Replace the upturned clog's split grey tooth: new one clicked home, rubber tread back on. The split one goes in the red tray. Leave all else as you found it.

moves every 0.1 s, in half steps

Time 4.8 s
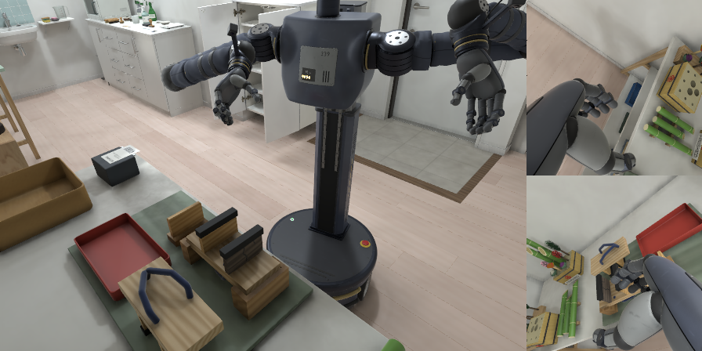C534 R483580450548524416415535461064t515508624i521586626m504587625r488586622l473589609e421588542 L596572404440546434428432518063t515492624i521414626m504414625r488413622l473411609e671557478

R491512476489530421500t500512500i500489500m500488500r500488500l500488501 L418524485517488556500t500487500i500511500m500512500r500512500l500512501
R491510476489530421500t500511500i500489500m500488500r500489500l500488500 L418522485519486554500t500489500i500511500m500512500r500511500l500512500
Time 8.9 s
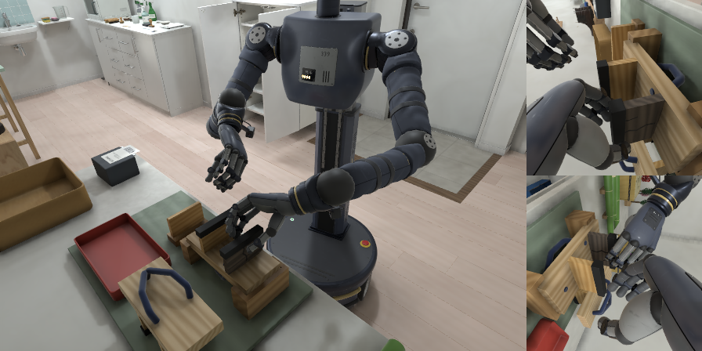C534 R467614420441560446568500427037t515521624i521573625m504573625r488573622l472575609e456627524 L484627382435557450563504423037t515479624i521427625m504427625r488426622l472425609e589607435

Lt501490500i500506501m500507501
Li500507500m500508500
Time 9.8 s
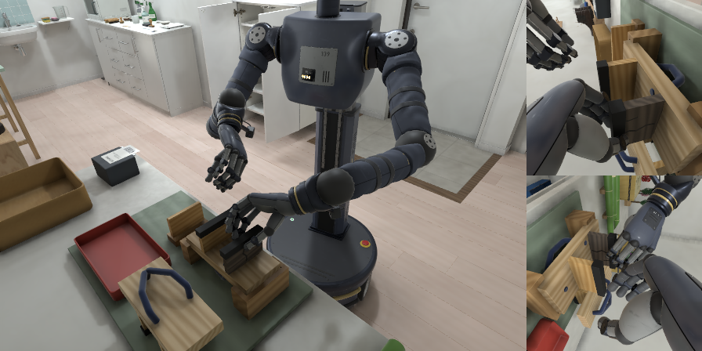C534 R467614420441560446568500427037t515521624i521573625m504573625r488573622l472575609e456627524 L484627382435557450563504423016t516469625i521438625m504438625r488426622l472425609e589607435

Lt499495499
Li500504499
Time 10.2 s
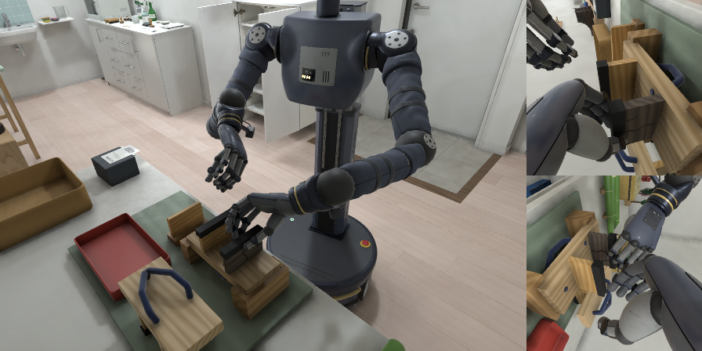C534 R467614420441560446568500427037t515521624i521573625m504573625r488573622l472575609e456627524 L484627382435557450563504423016t516469625i521438625m504438625r488426622l472425609e589607435

R503500497 L502468499
R521500478e494484484 L506456492
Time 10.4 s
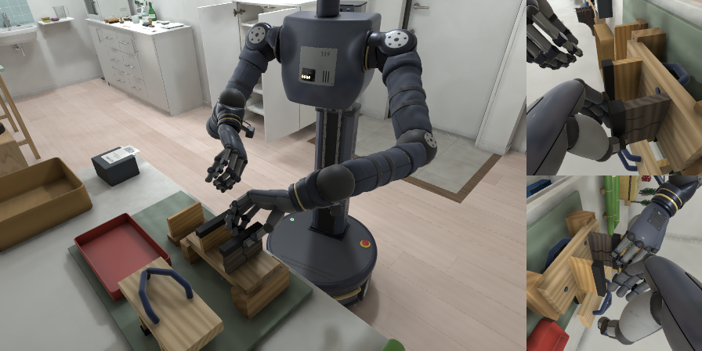C534 R467615420441560446568500427037t515521624i521573625m504573625r488573622l472575609e456627524 L484624382435557450563504423016t516469625i521438625m504438625r488426622l472425609e589606434

R543500454498500501500e489464465 L517454483
R564504429497500503500e493446444 L546470455500496497500
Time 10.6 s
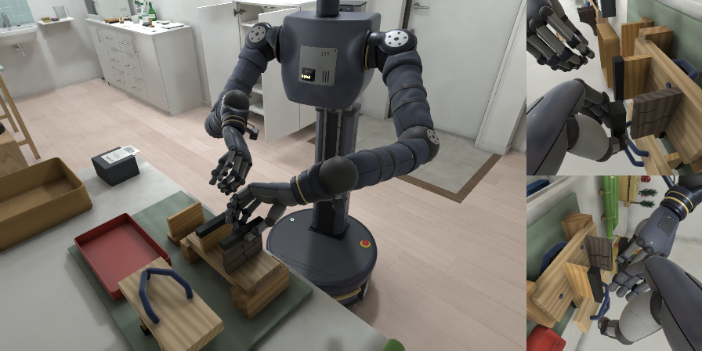C534 R471614415441560446568500427037t515521624i521573625m504573625r488573622l472575609e455623520 L485619381435557450563504423016t515469625i521438625m504438625r488426622l472425609e590604433

R579506414e493424428 L575488425499494496500
R581510410498498501500e499410420 L588498412499494496500
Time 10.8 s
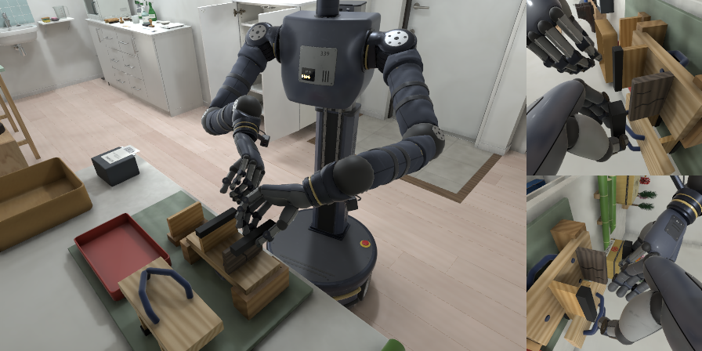C534 R479615406440559445568500427037t515521624i521573625m504573625r488573622l472575609e455615512 L493617373437558448565503424016t515469625i521438625m504438625r488426622l472425609e592601432

R574516413497498503500e513412425 L585498414499494493500
R553526433497500500500e521436444 L569498433
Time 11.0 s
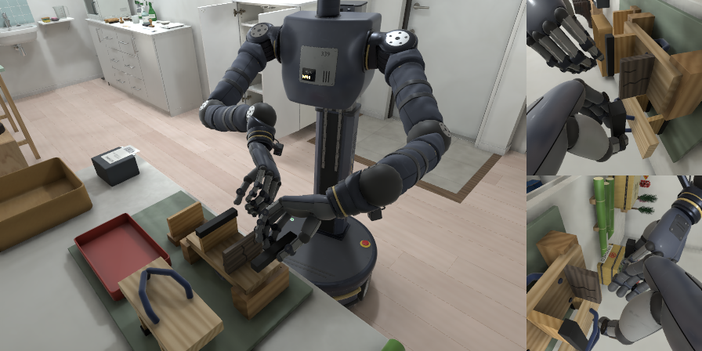C534 R487617396440557445568501427037t515521624i521573625m504573625r488573622l472575609e456606504 L503617364440559447567501426016t515469625i521438625m504438625r488426622l472425609e593598430

R533530455e520460465 L549496452499496496500
R515522477e510482484 L526500476
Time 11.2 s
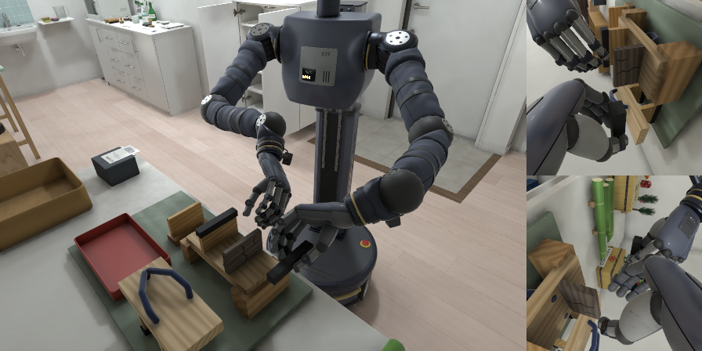C534 R491620391440557445568500426037t515521624i521573625m504573625r488573622l472575609e459601500 L508617358441560446568500426016t515469625i521438625m504438625r488426622l472425609e593595429

hold
L500500500
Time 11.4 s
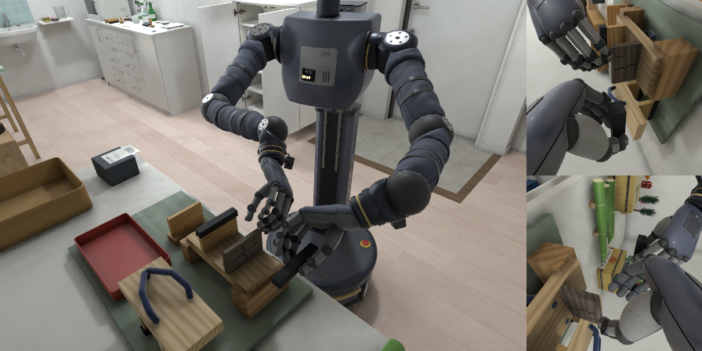C534 R492621390440557444568500426037t515521624i521573625m504573625r488573622l472575609e459600499 L510617357441560446568500427016t515469625i521438625m504438625r488426622l472425609e593595429

hold
R497502500
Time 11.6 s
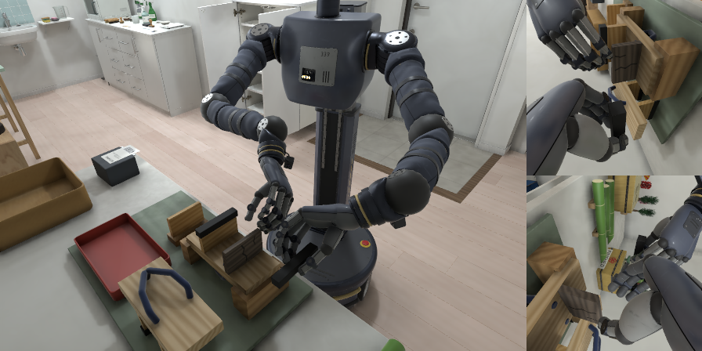C534 R492621390440558444568500427037t515521624i521573625m504573625r488573622l472575609e459600499 L509617357442560446568500427016t515469625i521438625m504438625r488426622l472425609e593595429

R488518489
R475534476
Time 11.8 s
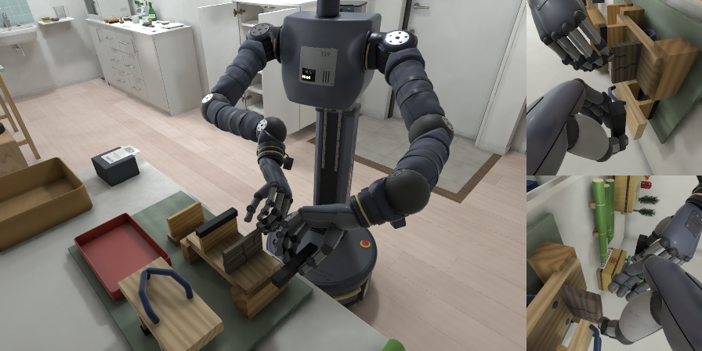C534 R491623389440558444568500427037t515521624i521573625m504573625r488573622l472575609e459601499 L509617357442560446568500427016t515469625i521438625m504438625r488426622l472425609e593595429

R471540475
R472538476
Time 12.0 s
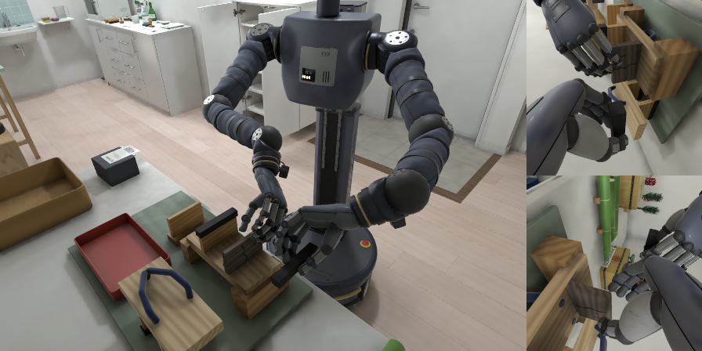C534 R487627386440558444568500427037t515521624i521573625m504573625r488573622l472575609e460602499 L509617357442560446568500427016t515469625i521438625m504438625r488426622l472425609e593595429

R475534479
R480530483
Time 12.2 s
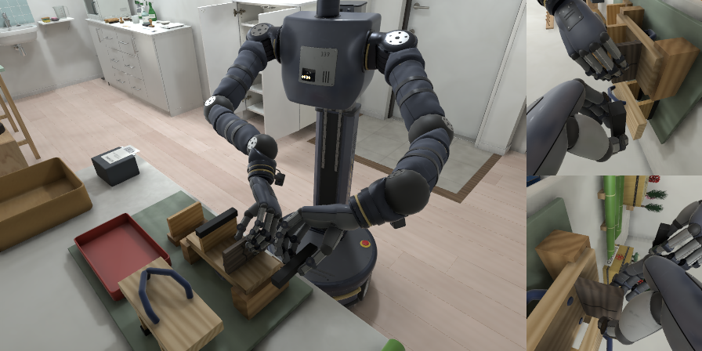C534 R485631384440558444568500427037t515521624i521573625m504573625r488573622l472575609e462602499 L509617357442560446568500427016t515469625i521438625m504438625r488426622l472425609e593595429

R490518490
hold
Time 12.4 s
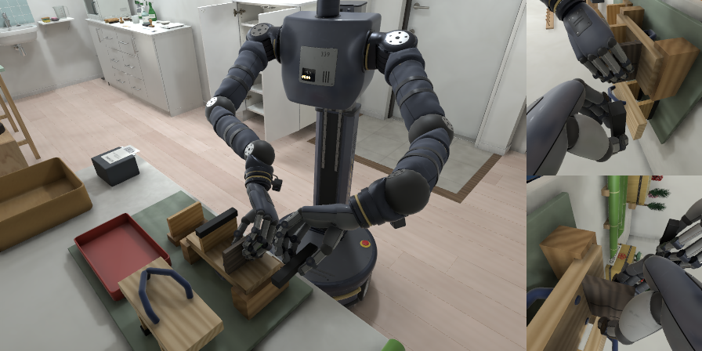C534 R483633382440558444568500427037t515521624i521573625m504573625r488573622l472575609e462603499 L509617357442560446568500427016t515469625i521438625m504438625r488426622l472425609e593595429

hold
hold
hold
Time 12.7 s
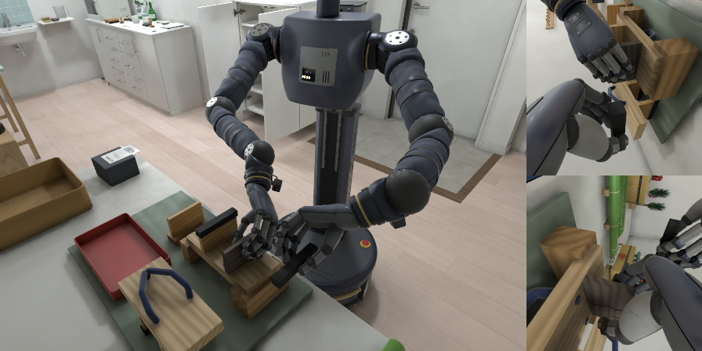C534 R483633383440558444568500427037t515521624i521573625m504573625r488573622l472575609e462603499 L509617357442560446568500427016t515469625i521438625m504438625r488426622l472425609e593595429

Rt500504500i500497500m500497500r500495500l500497500
Rt500505500i500496500m500496500l500496500
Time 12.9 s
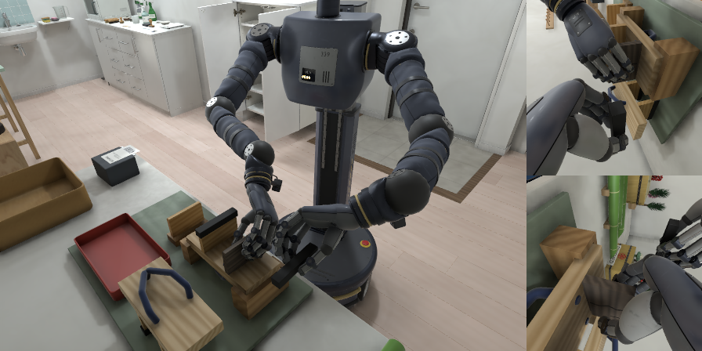C534 R483633382440558444568500427033t515523624i521571625m504571625r488571622l472574609e462603499 L509617357442560446568500427016t515469625i521438625m504438625r488426622l472425609e593595429

Rt500505500i500496500m500496500r500495500l500496500
Rt500505500i500496500m500496500r500495500l500495500
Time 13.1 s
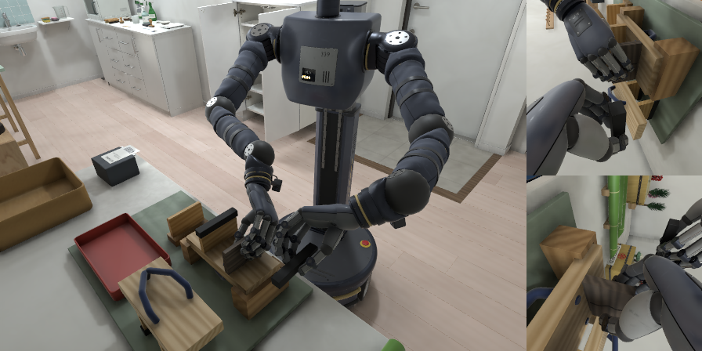C534 R483633383440558444568500427028t515526624i521569625m504569625r488568622l472571609e462603499 L509617357442560446568500427016t515469625i521438625m504438625r488426622l472425609e593595429

Rt500504500i500496500m500496500r500495500l500495500
Rt500504500i500496500m500496500r500495500l500495500
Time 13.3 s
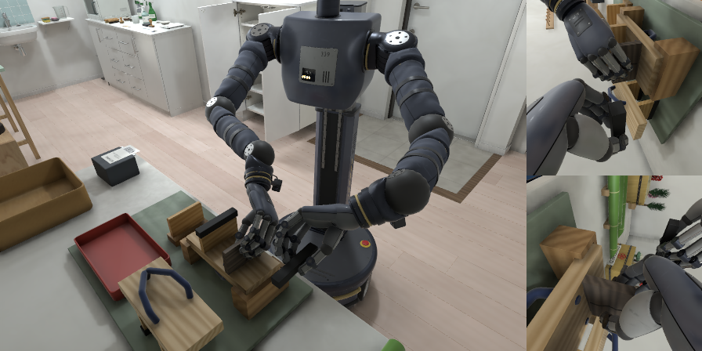C534 R483633383440558444568500427022t515529624i521566625m504566625r488564622l472568609e462603499 L509617357442560446568500427016t515469625i521438625m504438625r488426622l472425609e593595429

Rt500504500i500496500m500496500r500495500l500494500
Rt500504500i500496500m500496500r500495500l500494500
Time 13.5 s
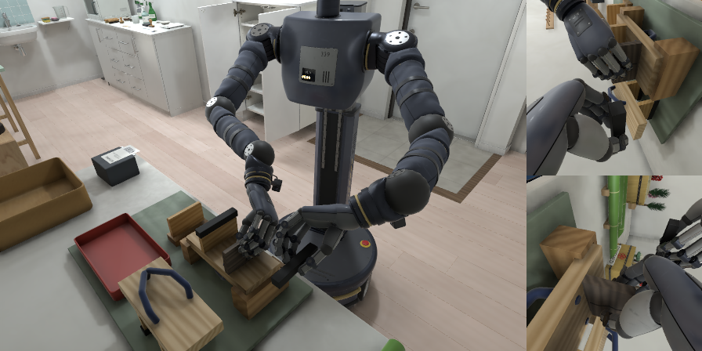C534 R483633383440558444568500427018t515531624i521564625m504564625r488561622l472564610e462603499 L509617357442560446568500427016t515469625i521438625m504438625r488426622l472425609e593595429

Rt500504500i500496500m500496500r500494500l500494500
Rt500504500i500496500m500496500r500494500l500494500
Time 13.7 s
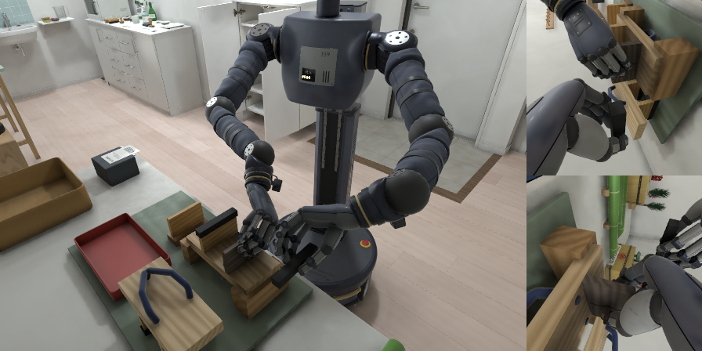C534 R483633382440558444568500427013t515533625i521561625m504561625r487559622l472560610e462603499 L509617357442560446568500427016t515469625i521438625m504438625r488426622l472425609e593595429

Rt500505500i500495500m500496500r500500499l500494500
Rt500500499i500495500m500496500l501494500
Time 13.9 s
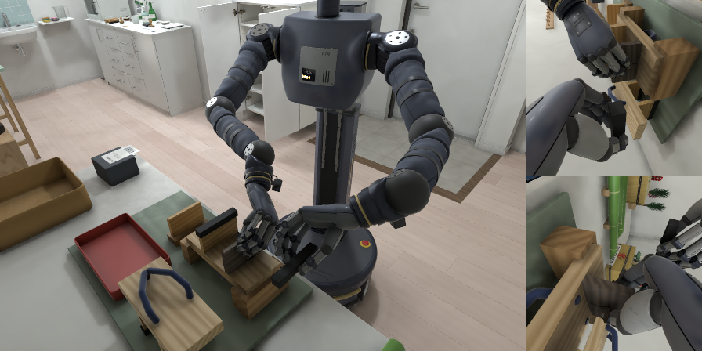C534 R483633383440558444568500427010t515534625i521559626m504559625r487558622l472556610e462603499 L509617357442560446568500427016t515469625i521438625m504438625r488426622l472425609e593595429

Rt500500499i500495500m500496500
Rt500509498i500497499m500499500r500499500l500500499
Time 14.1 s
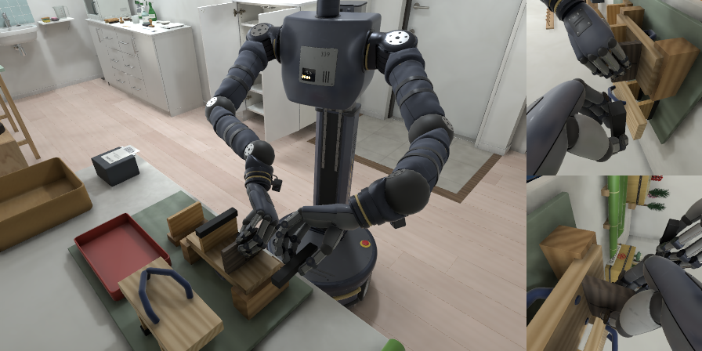C534 R483633383440558444568500427010t515532624i521557626m504557625r487559621l473554610e462603499 L509617357442560446568500427016t515469625i521438625m504438625r488426622l472425609e593595429

Rt502523492i499492496m500498498
Rt504534485i499486493m500495496r500497499l500502500
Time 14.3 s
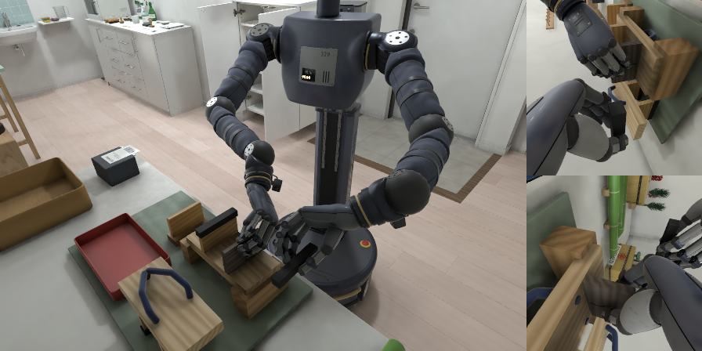C534 R483633383440558444568500427007t515536624i521558625m504559625r487559622l472555609e462603499 L509617357442560446568500427016t515469625i521438625m504438625r488426622l472425609e593595429

R500498500t504533484i499482492m500491495r501496498
R500492500t504531485r501495498
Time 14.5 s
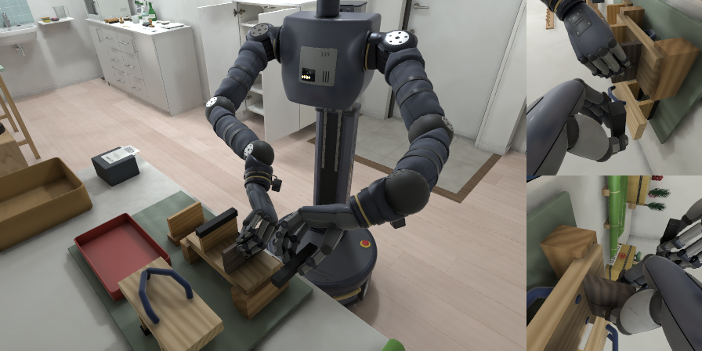C534 R483633383440558444568500427006t515537624i521558625m503559625r488559621l473556609e462603499 L509617357442560446568500427016t515469625i521438625m504438625r488426622l472425609e593595429

R500486500e495488497
R500482500m501491496r500496499
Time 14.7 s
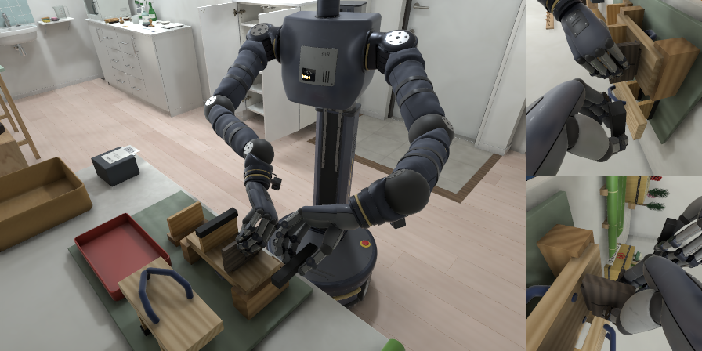C534 R483631382440558444568500427006t515537624i522558625m503558625r488558621l473556609e462602499 L509617357442560446568500427016t515469625i521438625m504438625r488426622l472425609e593595429

R500482500
R501482502
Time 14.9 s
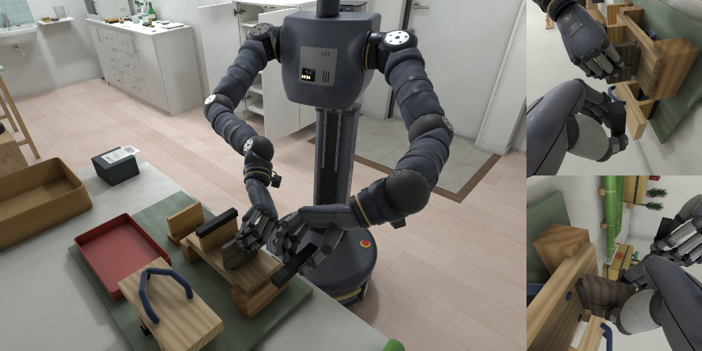C534 R483630382440558444568500427006t515537624i522558625m504558625r487558621l473556609e461601498 L509617357442560446568500427016t515469625i521438625m504438625r488426622l472425609e593594429

R501484502
R500490500
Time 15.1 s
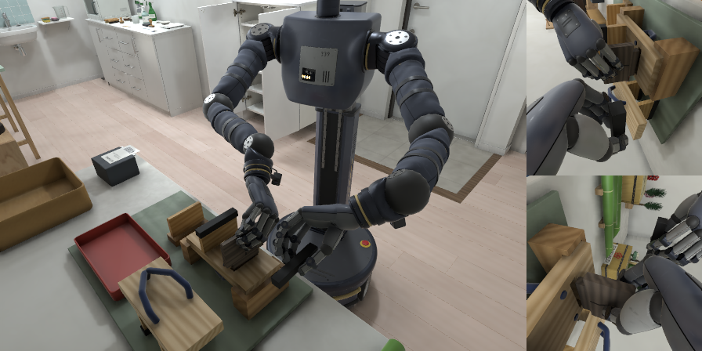C534 R483628383440558444568500427006t516537624i522558625m504558625r487558621l473556609e461600498 L509617357442560446568500427016t515469625i521438625m504438625r488426622l472425609e593594429

hold
R500498500
hold
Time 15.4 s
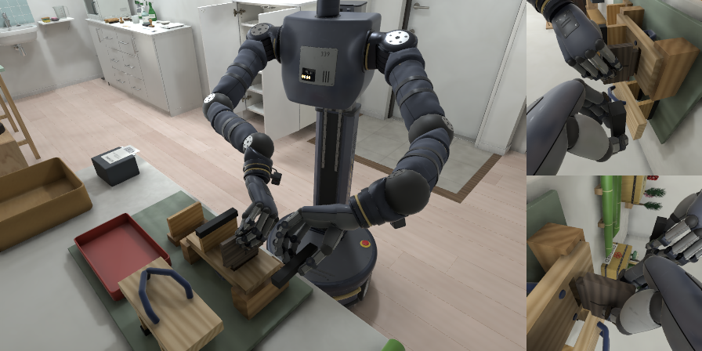C534 R483628382440558444568500427006t516537624i522558625m504558625r487558621l473556609e461600498 L509617357442560446568500427016t515469625i521438625m504438625r488426622l472425609e593594429

R501494502
R501468502
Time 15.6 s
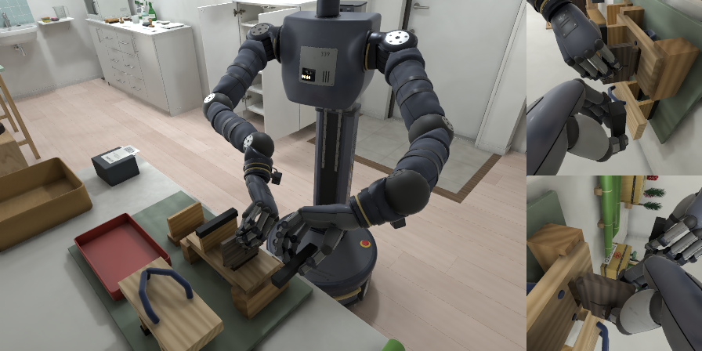C534 R483627383440558444568500427006t516537624i522558625m504558625r487558621l473556609e461600498 L509617357442560446568500427016t515469625i521438625m504438625r488426622l472425609e593594429

R497436503
R484416506499500498500e475458498
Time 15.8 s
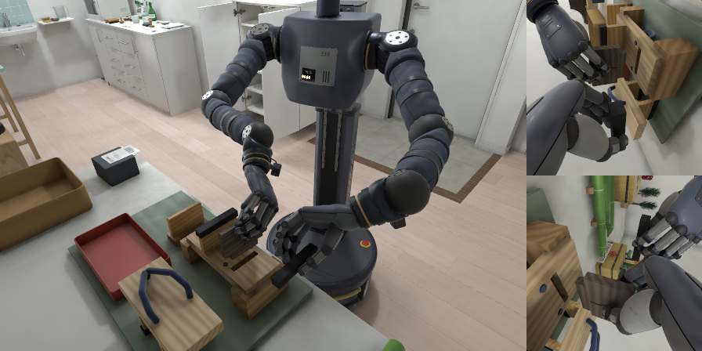C534 R483619383440558444568499427006t516537624i522558625m504558625r487558621l473556609e460597497 L509617357442560446568500427016t515469625i521438625m504438625r488426622l472425609e593594429

R467412514497502497500e463456505
R436434527494504492500e445478527
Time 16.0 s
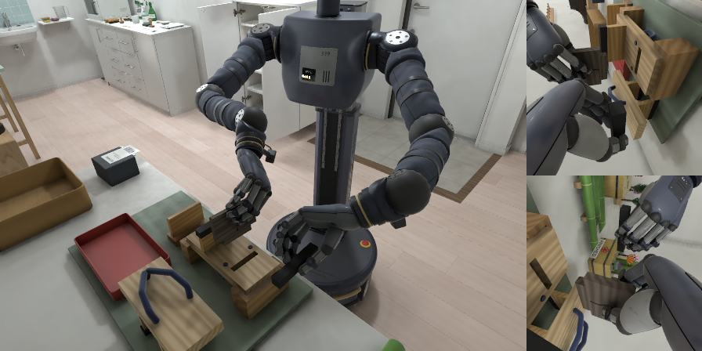C534 R479610384441558444568497426006t516537624i522558625m504558625r487558621l473556609e456593498 L510617357442560446568500427016t515469625i521438625m504438625r488426622l472425609e593594429

R408462537490504488500e433504550
R387486542487506485500e431524567
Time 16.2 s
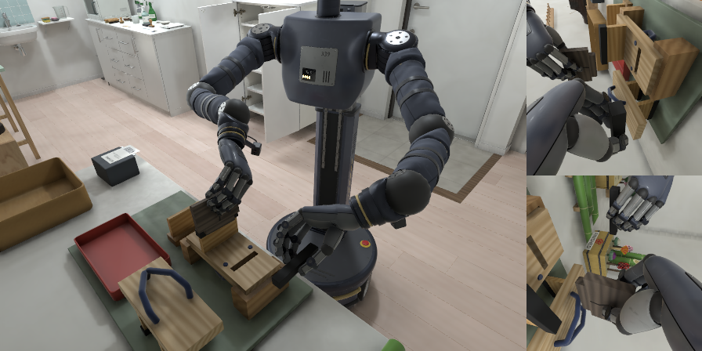C534 R468607388443558442566491425006t516537624i522558625m504558625r487558621l473556609e449593503 L509617357442560446568500427016t515469625i521438625m504438625r488426622l472425609e593595429

R378500544488508482500e443538573
R379518543488508482500e460556574
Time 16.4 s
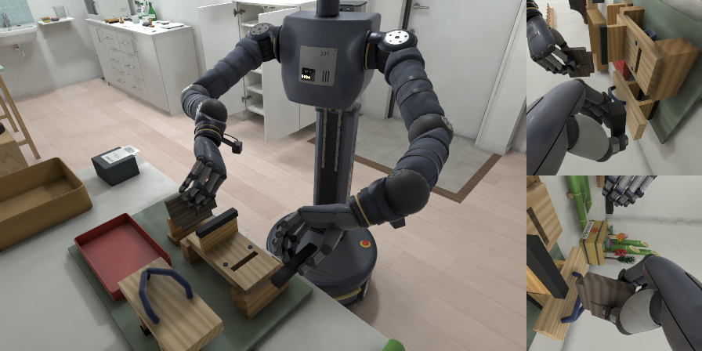C534 R455607393445560441563483424006t516537624i522558625m504558625r487558621l473556609e442597511 L509617357442560446568500427016t515469625i521438625m504438625r488426622l472425609e593594429

R383530537485508482500e472558570
R386546532483508480500t502530486i498481492m501491496r501496498e485560564
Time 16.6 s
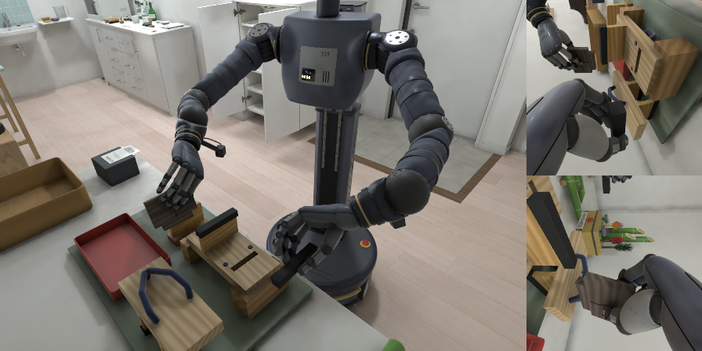C534 R442611397448560439559474424006t516537624i521558625m504558625r487558621l473556609e439603518 L509617357442560446568500427016t515469625i521438625m504438625r488426622l472425609e593595429

R385558527482510478500e489546559
R387568526482510476500e485526551
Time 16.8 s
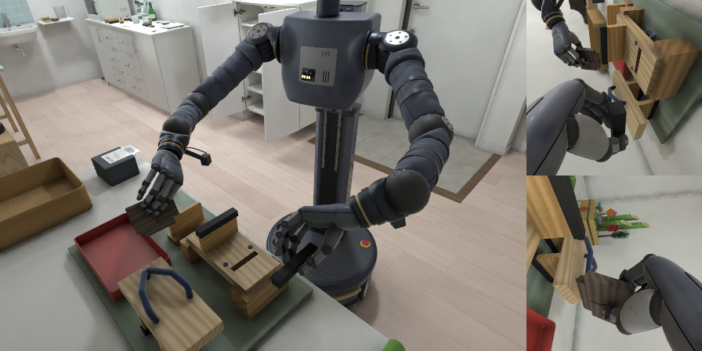C534 R430618399451560437554464424006t516538624i519559625m504558625r488556620l473556609e438608525 L509617357442560446568500427016t515469625i521438625m504438625r488426622l472425609e593594429

R394566523481510477500i500480491r500498499e478504542
R422550518486508483500e478488526
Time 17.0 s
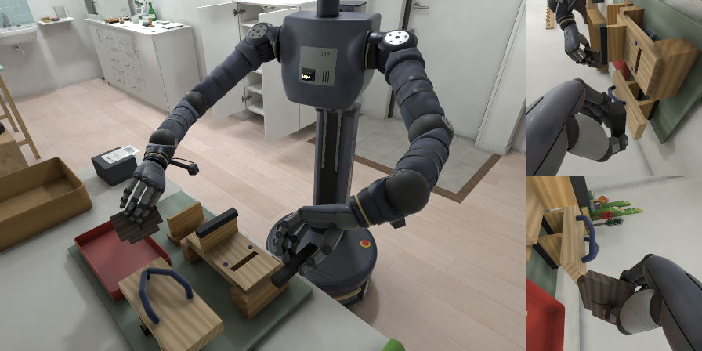C534 R420625402454560435548455425006t516538624i519559625m504558624r488556620l473556609e435609529 L509617357442560446568500427016t515469625i521438625m504438625r488426622l472425609e593594429

R449532511491504489500
R465520508494502492500
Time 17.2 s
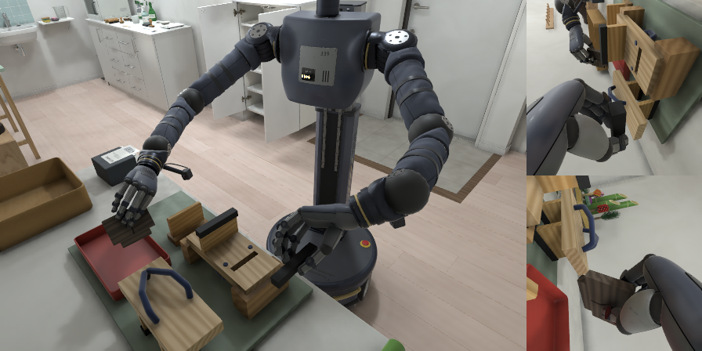C534 R415628403455560433545451426006t516538624i518559625m504558624r488556620l473556609e433606531 L509617357442560446568500427016t515469625i521438625m504438625r488426622l472425609e593594429

R469522507494502492500
R467522507494504492500
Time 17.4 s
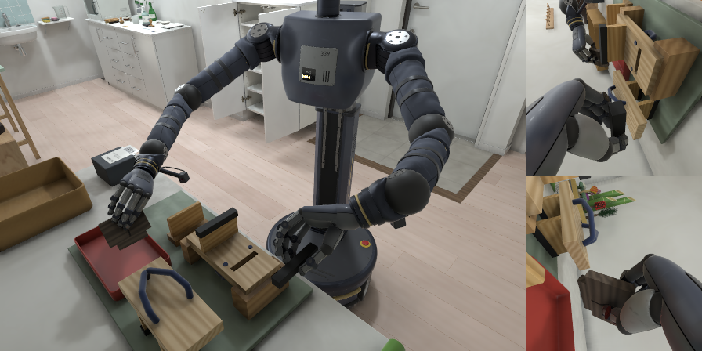C534 R412630403457559432543448426006t516538624i518559625m504558624r488556620l473556609e431603531 L509617357442560446568500427016t515469625i521438625m504438625r488426622l472425609e593594429

R462524508494504492500
R455528511494504489500
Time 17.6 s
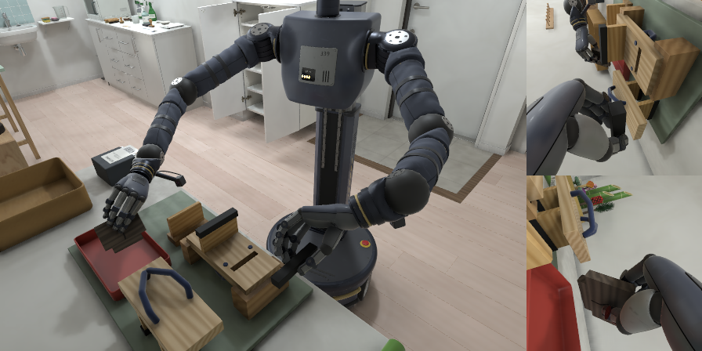C534 R408633404457559432540445427006t516538624i518559625m504558624r488556620l473556609e429597530 L509617357442560446568500427016t515469625i521438625m504438625r488426622l472425609e593594429

R448528512494506489500
R466522510495502494500t501529486i501479491r500499500
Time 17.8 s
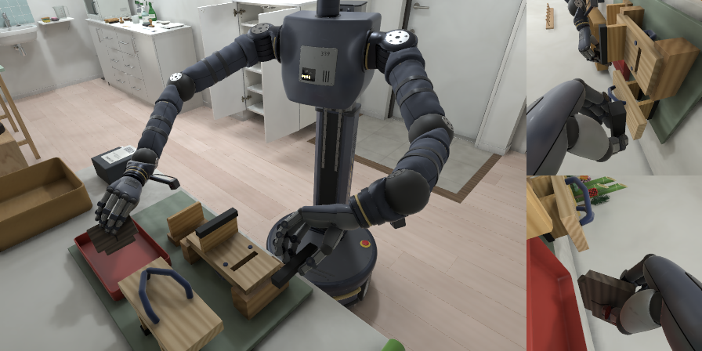C534 R402636405458559431536441428006t516538624i518559625m504558624r488556620l473556609e428592528 L509617357442560446568500427016t515469625i521438625m504438625r488426622l472425609e593594429

R488510505497500497500
hold
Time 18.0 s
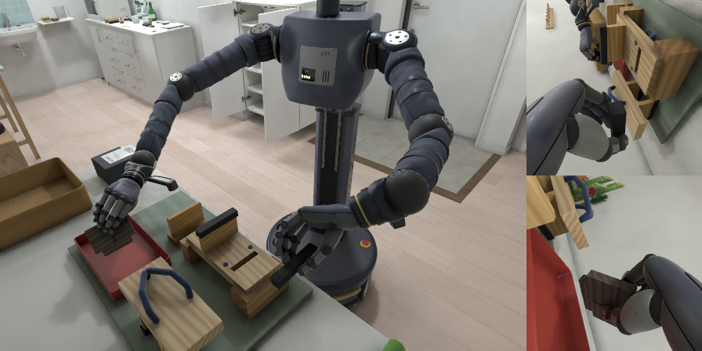C534 R401637406459559430536441428006t514538624i516559625m504558624r488556620l473556609e428591527 L509617357442560446568500427016t515469625i521438625m504438625r488426622l472425609e593594429

hold
R502498499
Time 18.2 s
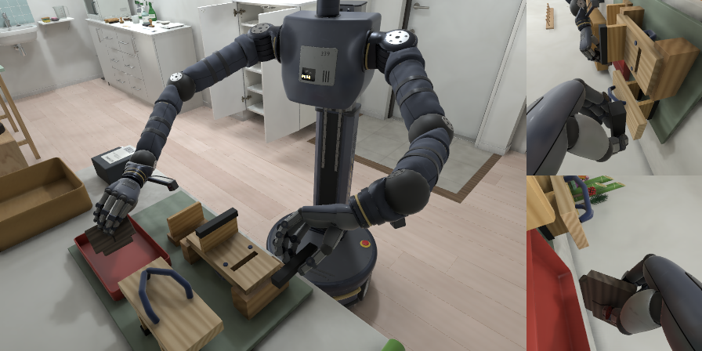C534 R402637406459559431536441428006t514538624i516559625m504558624r488556620l473556609e428591527 L509617357442560446568500427016t515469625i521438625m504438625r488426622l472425609e593594429

hold
hold
